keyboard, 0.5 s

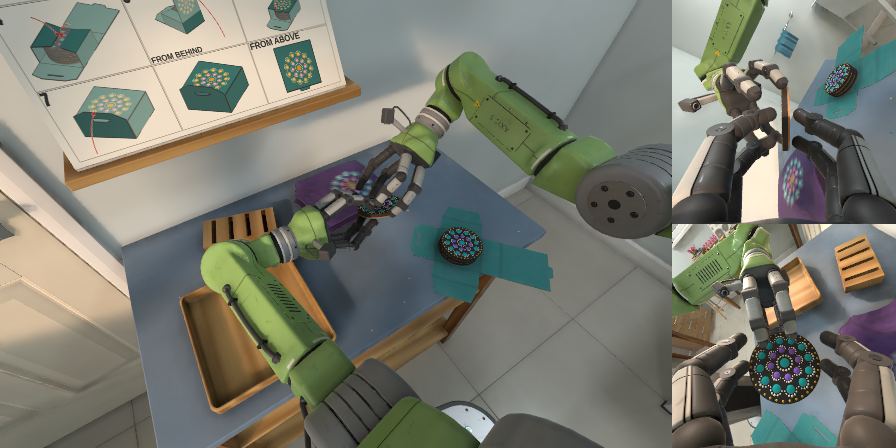R 69 424 414, -60 61 -52, -27 45 85, 81, tips 18 -49 146, 18 48 146, -18 51 146, -18 -50 146. L 45 439 388, 86 9 51, 15 90 -41, 18, tips 19 17 146, 18 -16 146, -18 -17 147, -18 18 146. Base. Camera 1399, -2 77 63, 100 2 0

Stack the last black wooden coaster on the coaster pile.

R> d14 f3 w6 middle 0 -2 0 ring 0 2 0 L> a17 r1 s12 k2 x2 thumb 0 -1 0 index 0 2 0 middle 0 3 0 ring 0 -3 0
